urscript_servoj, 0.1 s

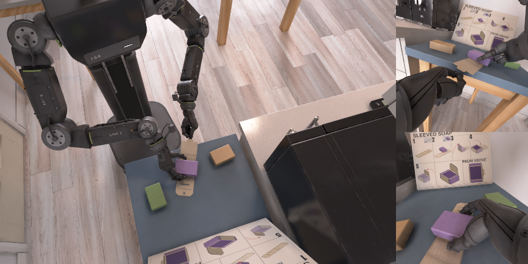R joints 41 17 -75 97 -7 -69 130, 535 53 880, 38 58 -72, 83 -55 0, 65, tips 13 1 105, 20 79 106, 5 78 106, -8 35 49, -18 34 44. L joints -18 37 -28 118 -7 -23 99, 397 115 830, 30 -76 -58, -93 -37 0, 0, tips 28 -66 79, 24 -89 104, 4 -34 54, -9 -32 49, -19 -32 46. Torso joints 773. Base. Camera 824 -62 1808, -38 23 -90, 47 88 2
servoj([0.7092, 0.3038, -1.3088, 1.6932, -0.1300, -1.2130, 2.2693]) # right
rq_move(50) # right
set_thumb([0.013, 0.001, 0.105]) # right
set_index([0.020, 0.079, 0.106]) # right
set_middle([0.005, 0.078, 0.106]) # right
set_ring([-0.008, 0.035, 0.049]) # right
set_little([-0.018, 0.034, 0.044]) # right
servoj([-0.3132, 0.6510, -0.4805, 2.0562, -0.1147, -0.4038, 1.7269]) # left
rq_move(255) # left
set_thumb([0.028, -0.066, 0.079]) # left
set_index([0.024, -0.089, 0.104]) # left
set_middle([0.004, -0.034, 0.054]) # left
set_ring([-0.009, -0.032, 0.049]) # left
set_little([-0.019, -0.032, 0.046]) # left
set_torso([0.773])
set_base([0.000, 0.000, 0.0000])

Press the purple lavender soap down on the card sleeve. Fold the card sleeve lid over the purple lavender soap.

rq_move(30) # right
set_thumb([0.013, -0.003, 0.105]) # right
set_index([0.020, 0.081, 0.105]) # right
set_middle([0.005, 0.080, 0.106]) # right
set_ring([-0.008, 0.034, 0.054]) # right
set_little([-0.018, 0.034, 0.047]) # right
set_thumb([0.028, -0.066, 0.080]) # left
set_index([0.024, -0.093, 0.102]) # left
set_base([0.000, 0.000, 0.0001])
